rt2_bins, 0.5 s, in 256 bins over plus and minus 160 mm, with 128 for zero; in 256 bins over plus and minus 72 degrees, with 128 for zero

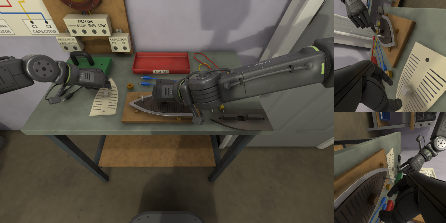R 493 11 72, 70 0 -71, 0 100 0, 17, tips 13 18 104, 13 60 105, 5 36 62, -8 34 55, -18 33 50. L 553 238 47, 53 4 -85, -7 100 0, 19, tips 13 -18 104, 13 -61 105, 5 -37 62, -8 -34 56, -18 -33 50. Base. Head 0 52. Camera 129 1 452, 61 0 -79, 0 -100 0

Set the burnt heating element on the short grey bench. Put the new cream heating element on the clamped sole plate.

0 128 128 115 127 128 128 200 128 128 128 128 128 128 128 128 128 128 128 128 128 128 128 127 128 115 128 129 128 196 128 128 128 128 128 128 128 128 128 128 128 128 128 128 128 128 128 128 128 128
